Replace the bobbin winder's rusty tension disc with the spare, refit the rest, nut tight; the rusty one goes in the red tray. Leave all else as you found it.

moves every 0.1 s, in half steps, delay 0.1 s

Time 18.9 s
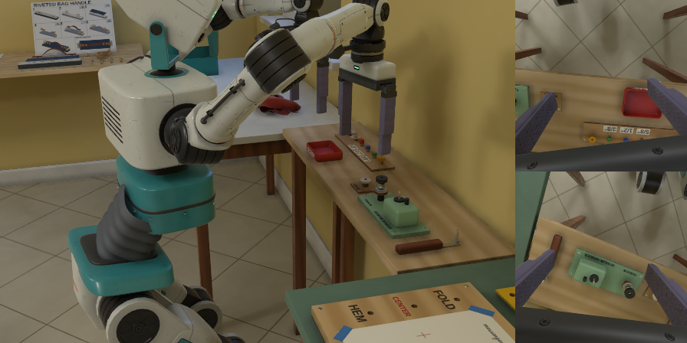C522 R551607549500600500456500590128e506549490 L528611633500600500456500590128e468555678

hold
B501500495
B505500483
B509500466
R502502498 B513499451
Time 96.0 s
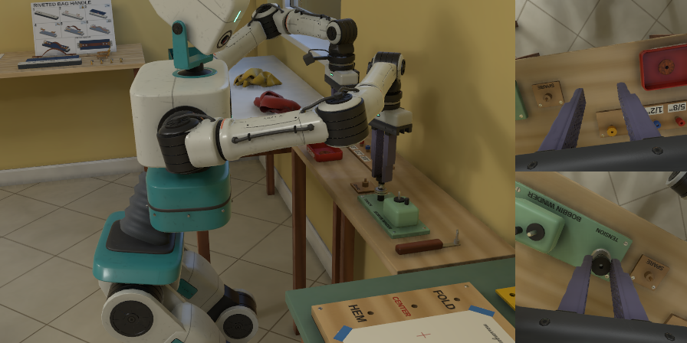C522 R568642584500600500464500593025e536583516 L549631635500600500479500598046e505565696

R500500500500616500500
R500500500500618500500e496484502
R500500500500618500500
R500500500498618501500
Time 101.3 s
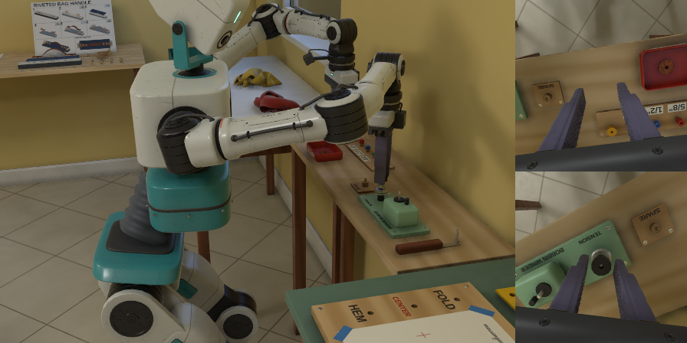C522 R568642584500600500506500600036e535582516 L549631635500600500479500598046e505565696

R500500500500384500500
R500500500500398500500
R500500500500416500464
R500502500500444500500
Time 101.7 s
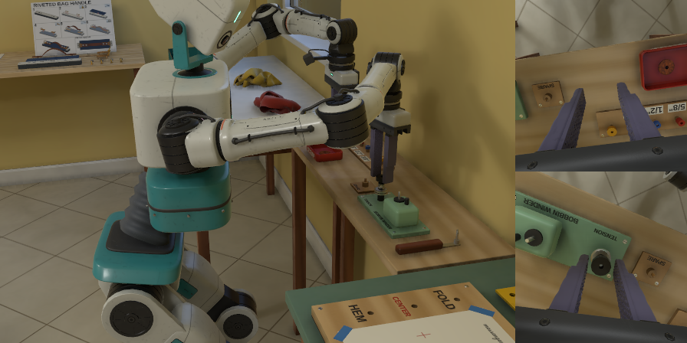C522 R568642584500600500444500583036e536584516 L549631635500600500479500598046e505565696

hold
R500500500500526500500e498490501
R500498500500566500500
R500498500500594500500
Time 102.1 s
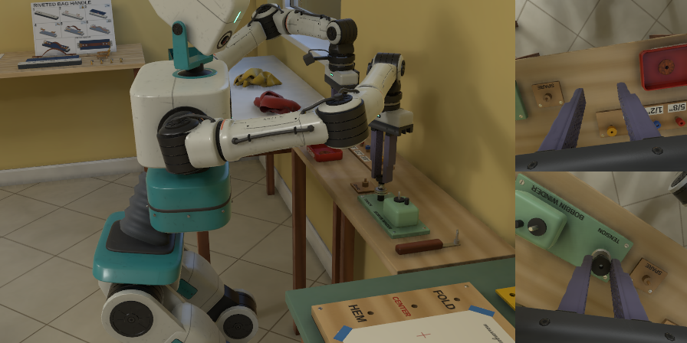C522 R568642584500600500455500589025e536583516 L549631635500600500479500598046e505565696

R500498500500610500500
R500498500500616500500
R500498500500618500500
R500498500498618501500
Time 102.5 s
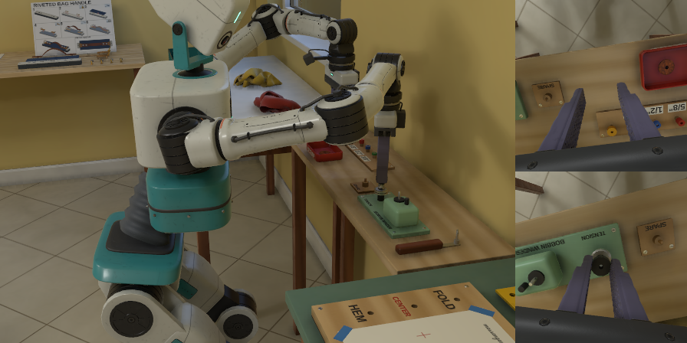C522 R568642584500600500549500587025e535581516 L549631635500600500479500598046e505565696

R500498500498618501500e496484502
R500498500500618500500
R500498500500618500500
R500498500498618501500
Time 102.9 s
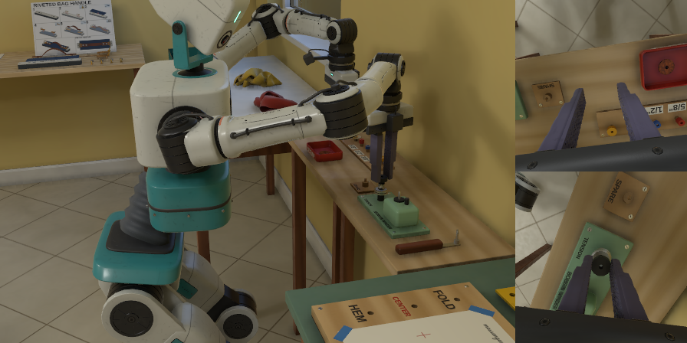C522 R568642584500600500596500528025e535579516 L549631635500600500479500598046e505565696

R500498500498618501500e495482503
R500498500500618500500
R500498500500618500500
R500498500498618501500
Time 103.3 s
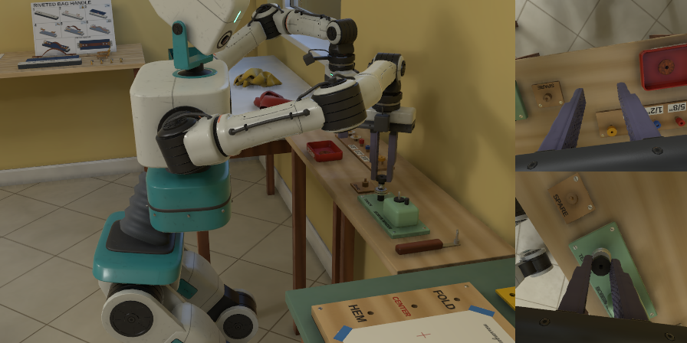C522 R568642584500600500582500442025e534575517 L549631635500600500479500598046e505565696

R500498500498618501500
R498498501500618500500e495482503
R498498501500616500500
R498498501500616500500
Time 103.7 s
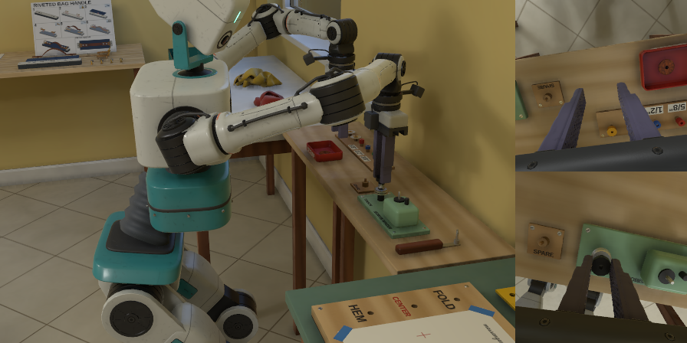C522 R568642584499600500507500400025e533572517 L549631635500600500479500598046e505565696

R498498501498618501500e492478507
R498498501498618501500
R498498501498618501500
R498498501498618501500
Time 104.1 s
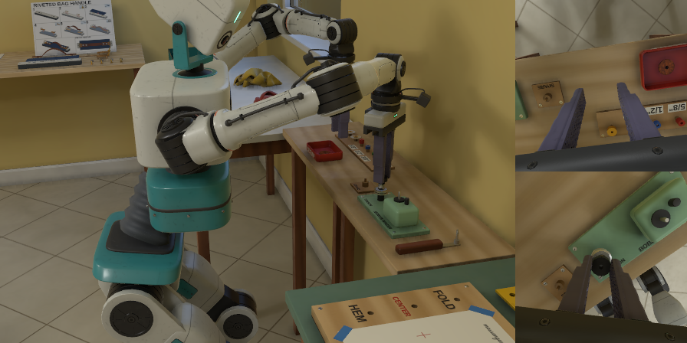C522 R568642583500600501426500432025e531568518 L549631635500600500479500598046e505565696

R498498501498614501500
R498498501498602501500
R498498501498584501511e491478512
R498498501498554501500
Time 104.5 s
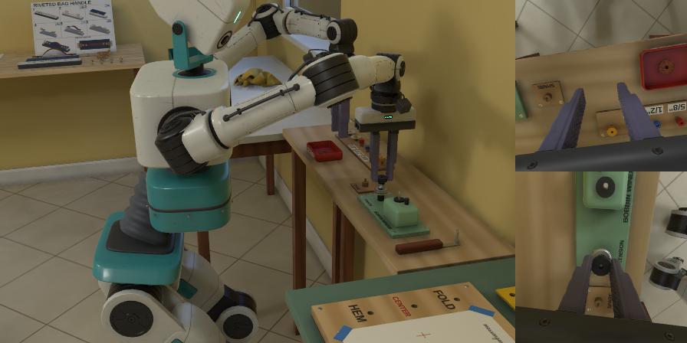C522 R568642583500600500400500502025e530564520 L549631635500600500479500598046e505565696

R498498501498526501500
R498498501501510502500
hold
hold
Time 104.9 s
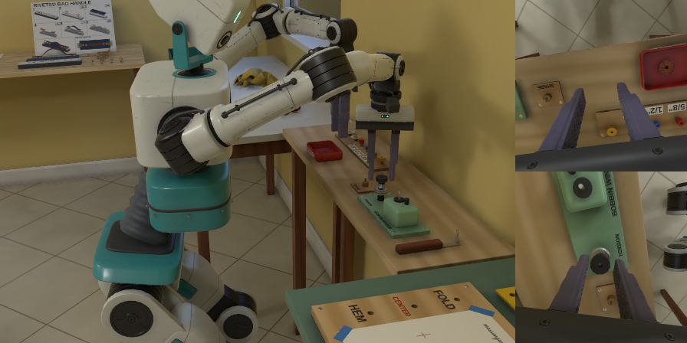C522 R568642584500600501401499515036e529563520 L549631635500600500479500598046e505565696

R502502499
hold
hold
hold
R500500500500466500500
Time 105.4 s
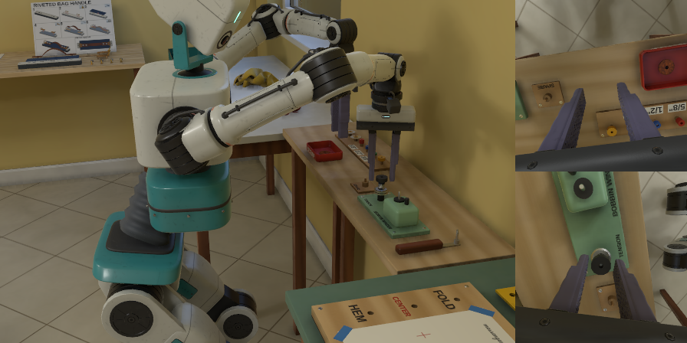C522 R568642584499600500401499515036e529563520 L549631635500600500479500598046e505565696

R500500500500428500500
R500500500500404500500
R500500500500390500500
R500500500502384499500
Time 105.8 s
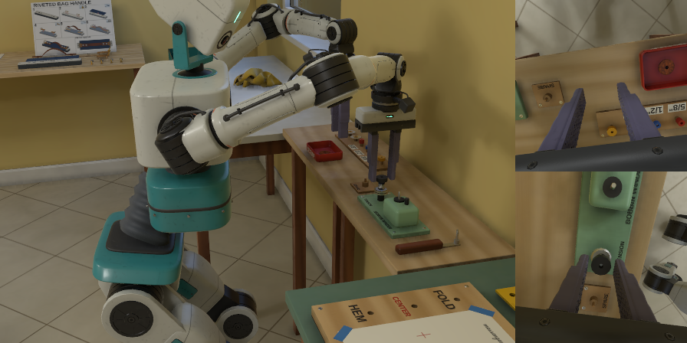C522 R568642584499600500409499459036e531567519 L549631635500600500479500598046e505565696

R500500500502382499500
R500500500500382500500
R500500500500384500500
R500500500502384499500e504512495
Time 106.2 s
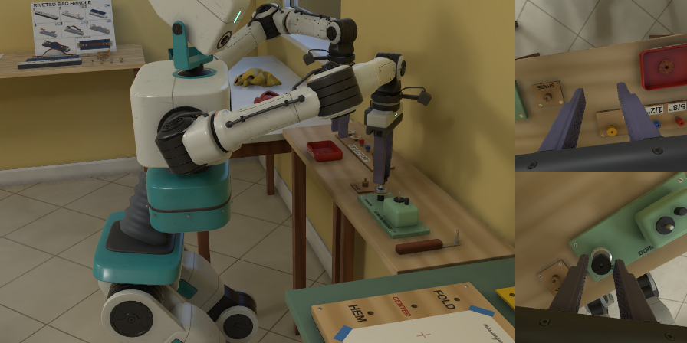C522 R568642584499600500474500403036e533572518 L549631635500600500479500598046e505565696

R499500498502382499500
R500500500502382499500
R500502500500382500500
R500500500500382500500
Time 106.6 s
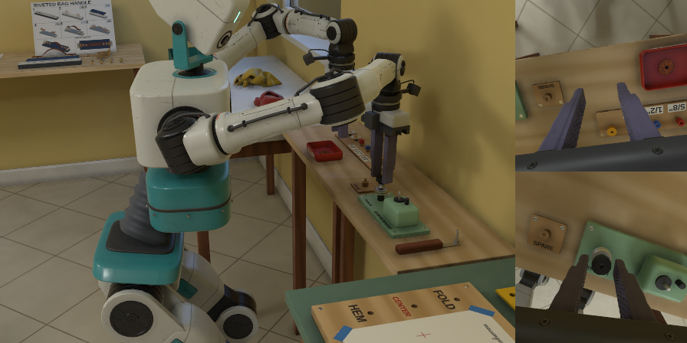C522 R568642583499600500568500426036e534575517 L549631635500600500479500598046e505565696

R501498502500384500500
R502500499500384500500
R500502500500382500500e502508499
R500500500500382500500
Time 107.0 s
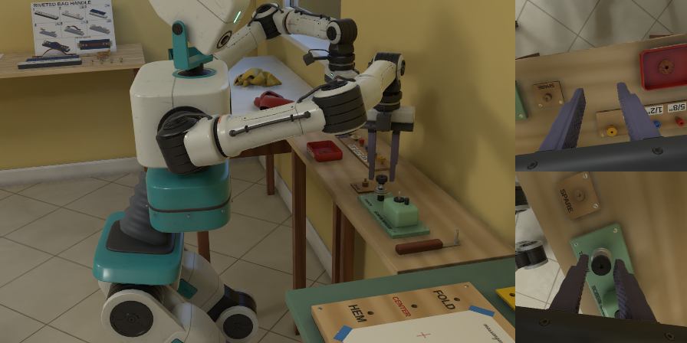C522 R568642584499600500600501495036e535578517 L549631635500600500479500598046e505565696

R500500500500382500500
R500500500501384502500
R500500500501384502500
R500500500502382499500
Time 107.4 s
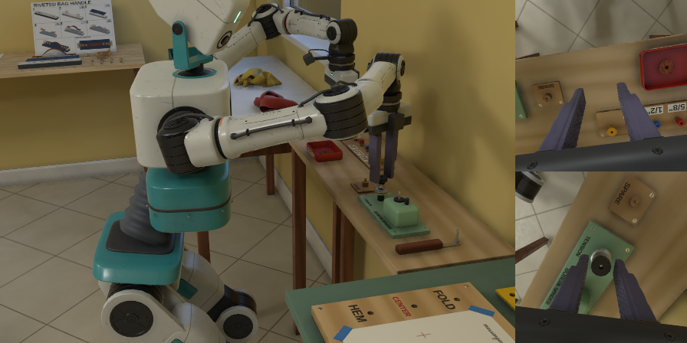C522 R568642584499600500567501574036e535581517 L549631635500600500479500598046e505565696

R500500500502382499500
R500500500500382500500
R500500500500386500500e501502502
R500500500500398500500
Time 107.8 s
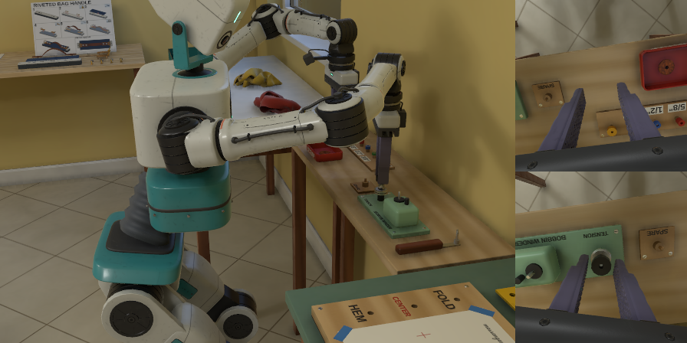C522 R568642584499600500484500599036e536583516 L549631635500600500479500598046e505565696

R500500500500416500464
R500502500500446500500
R500500500
R500500500500524500500
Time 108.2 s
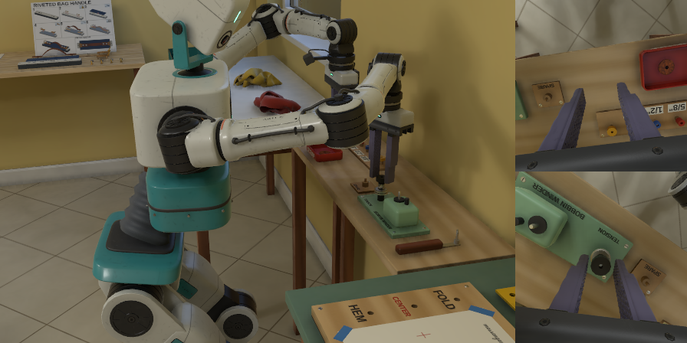C522 R568642584499600500436500577025e536584516 L549631635500600500479500598046e505565696

R500500500500564500500
R500500500500594500500
R500500500500610500500
R500500500498616501500
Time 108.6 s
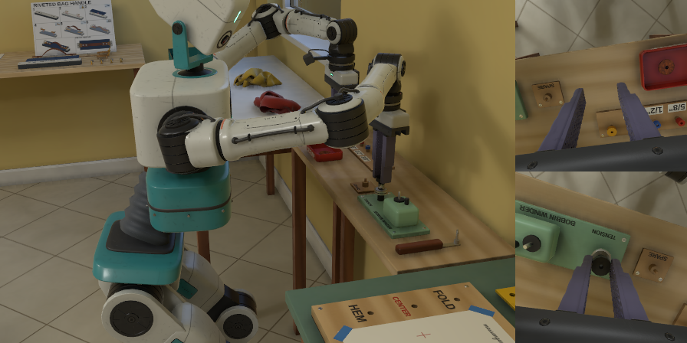C522 R568642584499600500495500600025e536583516 L549631635500600500479500598046e505565696

R500500500498618501500e496484502
R500500500498618501500
R500500500498618501500
R500500500498618501500
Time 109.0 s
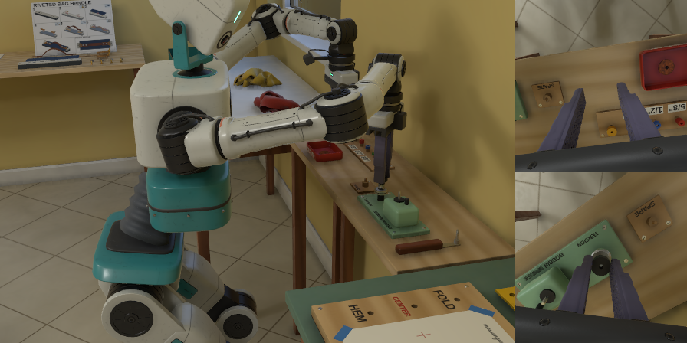C522 R568642584499600501567500574025e535580516 L549631635500600500479500598046e505565696

R500500500498618501500
R500500500498618501500
R500500500498618501500e496482505
R500500500498618501500
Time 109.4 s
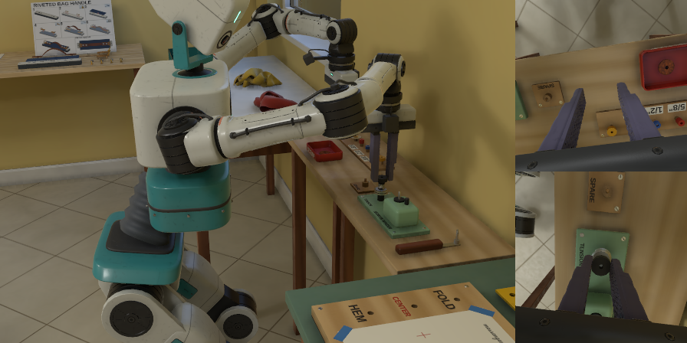C522 R568642584500600501600500494025e534577516 L549631635500600500479500598046e505565696

R500500500498618501500
R500500500498618501500
R500500500498618501500
R500500500500616500500e495480503
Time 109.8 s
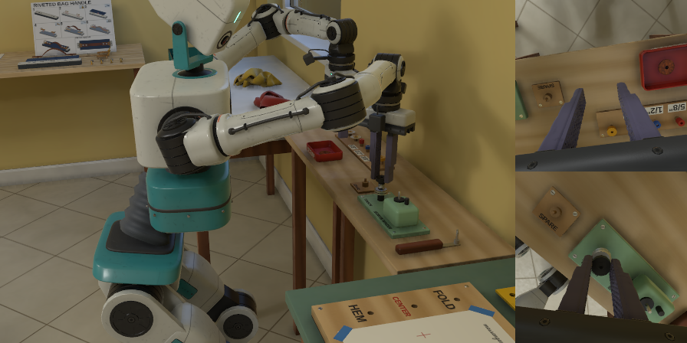C522 R568642584500600500558500418025e534575517 L549631635500600500479500598046e505565696

R498500501500616500500
R498500501500618500500
R498500501498618501500
R498500501498618501500
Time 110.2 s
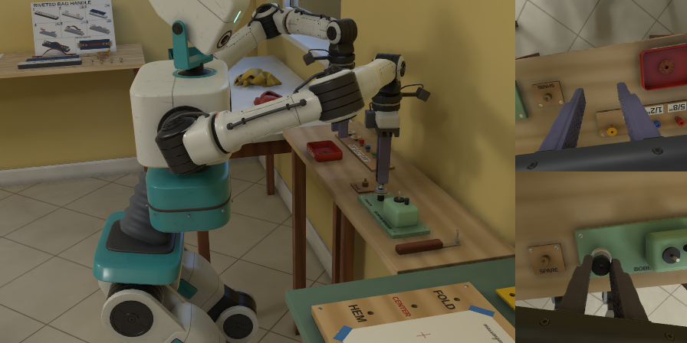C522 R568642584500600500462500407025e532571518 L549631635500600500479500598046e505565696

R498500501498618501500
R498500501498618501500e490474510
R498500501498614501500
R498500501498602501500
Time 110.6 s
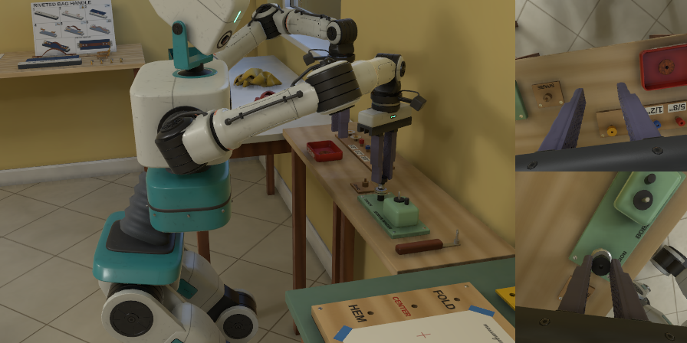C522 R568642583500600500408500461025e530566519 L549631635500600500479500598046e505565696

R498500501498584501511
R498500501500554500500
R498498501501526502500
R498498501499510503500
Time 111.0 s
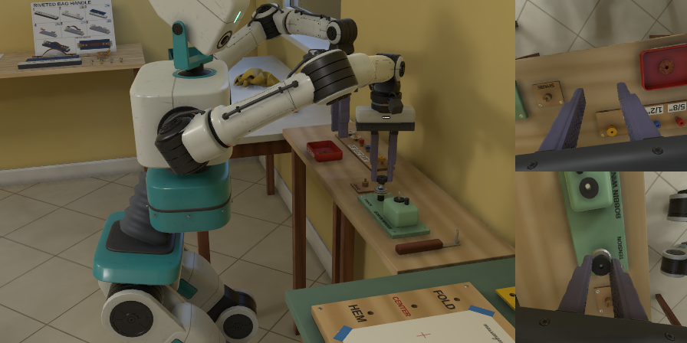C522 R568642583500600500401500513025e530563520 L549631635500600500479500598046e505565696

hold
R498500501500500500500
hold
hold
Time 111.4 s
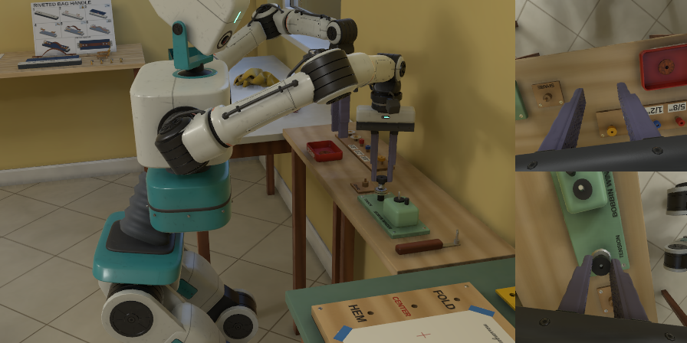C522 R568642583500600500401500516025e530563520 L549631635500600500479500598046e505565696

hold
R502500499
hold
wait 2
R500498500500464500500
